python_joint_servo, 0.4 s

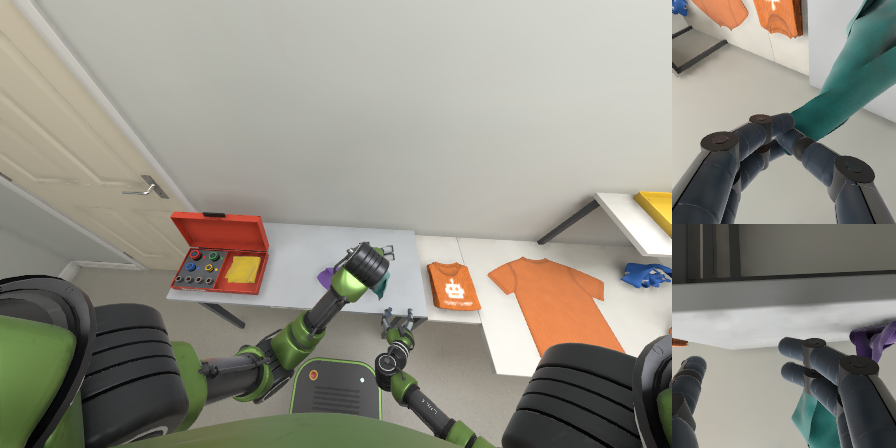R joints -46 -33 93 -73 -74 6, 357 -189 47, 86 11 -50, -12 99 0, 62, tips 0 -75 145, 12 4 144, -12 4 144. L joints -47 5 124 -26 -104 -43, 459 -124 336, 53 -61 -59, 22 77 -60, 0, tips 0 2 145, 12 0 146, -12 -2 147. Torso joints 754. Base. Camera 105 5 951, 59 5 -81, 8 -100 0
right.servo_j([-0.811, -0.569, 1.625, -1.275, -1.287, 0.099])
right.gripper.move(0.062)
right.move_thumb(0.000, -0.075, 0.145)
right.move_index(0.012, 0.004, 0.144)
right.move_middle(-0.012, 0.004, 0.144)
left.servo_j([-0.822, 0.079, 2.169, -0.447, -1.822, -0.757])
left.gripper.move(0.000)
left.move_thumb(0.000, 0.002, 0.145)
left.move_index(0.012, 0.000, 0.146)
left.move_middle(-0.012, -0.002, 0.147)
torso.move(0.754)
base.move(0.000, 0.000, 0.000)

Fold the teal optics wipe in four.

right.servo_j([-0.814, -0.568, 1.623, -1.274, -1.288, 0.100])
right.move_middle(-0.012, 0.004, 0.145)
left.move_thumb(0.000, -0.017, 0.133)
left.move_index(0.012, 0.015, 0.138)
left.move_middle(-0.012, 0.016, 0.138)
